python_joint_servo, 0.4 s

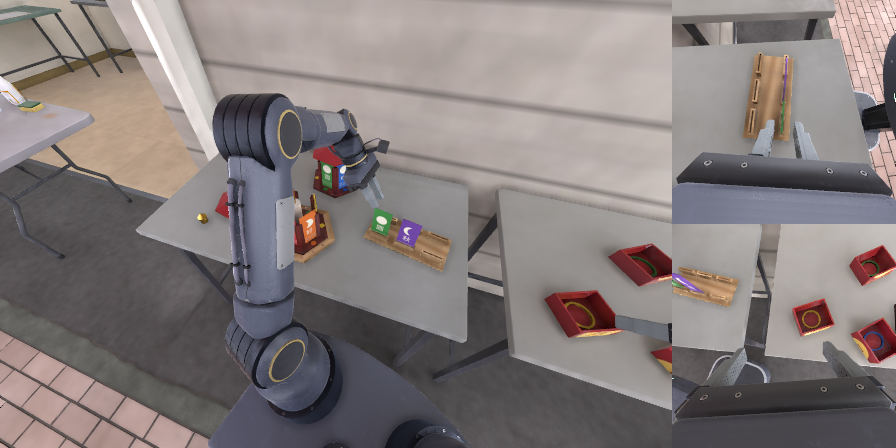R joints 15 -9 -2 106 2 56 -46, 409 -328 279, 46 21 -86, 41 -91 0, 110. L joints -5 30 -22 83 26 72 -111, 514 216 172, 4 -55 -83, -100 -7 0, 27. Torso joints 426. Camera 36 41 674, 52 34 -78, 55 -84 0
right.servo_j([0.255, -0.163, -0.033, 1.844, 0.033, 0.971, -0.810])
right.gripper.move(0.110)
left.servo_j([-0.081, 0.522, -0.386, 1.455, 0.451, 1.251, -1.929])
left.gripper.move(0.027)
torso.move(0.426)

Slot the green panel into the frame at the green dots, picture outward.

left.servo_j([-0.083, 0.527, -0.382, 1.453, 0.452, 1.251, -1.929])
